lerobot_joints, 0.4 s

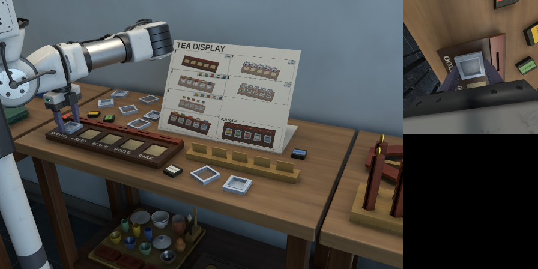R joints 18 92 -102 125 84 -79 10, 521 267 840, 0 0 -100, 99 14 0, 57. Torso joints 651. Base. Camera -128 -781 1377, 70 54 -46, 59 -80 -4
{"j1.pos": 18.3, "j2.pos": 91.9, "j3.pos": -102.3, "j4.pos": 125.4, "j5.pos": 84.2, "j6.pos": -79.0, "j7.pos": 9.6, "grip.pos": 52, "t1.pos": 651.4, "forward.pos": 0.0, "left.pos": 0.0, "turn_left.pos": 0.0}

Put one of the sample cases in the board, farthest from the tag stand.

{"j1.pos": 18.2, "j2.pos": 91.5, "j3.pos": -102.7, "j4.pos": 125.3, "j5.pos": 83.6, "j6.pos": -78.8, "j7.pos": 9.7, "grip.pos": 44, "t1.pos": 651.5, "forward.pos": -0.1, "left.pos": 0.1, "turn_left.pos": 0.0}
